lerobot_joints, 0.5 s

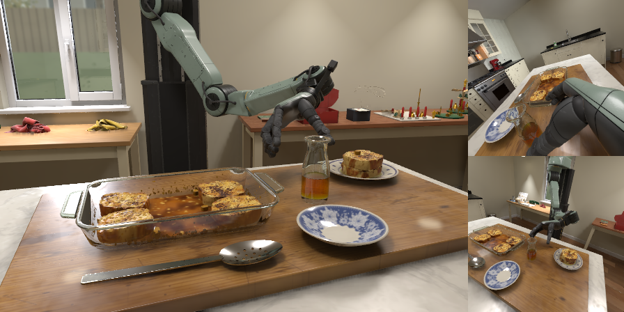R joints -56 33 75 -63 -96 139, 629 411 142, 80 17 -58, 21 -98 0, 110, tips 20 -9 149, 27 121 150, 5 120 150, -17 121 145. Torso joints 691. Camera 1440 262 331, -96 -1 -27, -1 100 -1
{"j1.pos": -56.0, "j2.pos": 33.2, "j3.pos": 75.4, "j4.pos": -62.6, "j5.pos": -95.7, "j6.pos": 139.0, "grip.pos": 96, "thumb_x.pos": 19.5, "thumb_y.pos": -8.7, "thumb_z.pos": 148.8, "index_x.pos": 27.1, "index_y.pos": 120.7, "index_z.pos": 150.3, "middle_x.pos": 5.3, "middle_y.pos": 120.4, "middle_z.pos": 150.0, "ring_x.pos": -16.5, "ring_y.pos": 121.1, "ring_z.pos": 145.5, "t1.pos": 691.2}

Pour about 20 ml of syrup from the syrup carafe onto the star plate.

{"j1.pos": -56.7, "j2.pos": 32.6, "j3.pos": 77.1, "j4.pos": -63.2, "j5.pos": -96.7, "j6.pos": 138.4, "grip.pos": 95, "thumb_x.pos": 19.7, "thumb_y.pos": -8.1, "thumb_z.pos": 148.8, "index_x.pos": 27.0, "index_y.pos": 120.6, "index_z.pos": 150.4, "middle_x.pos": 5.3, "middle_y.pos": 120.5, "middle_z.pos": 149.6, "ring_x.pos": -16.5, "ring_y.pos": 121.3, "ring_z.pos": 145.4, "t1.pos": 691.2}
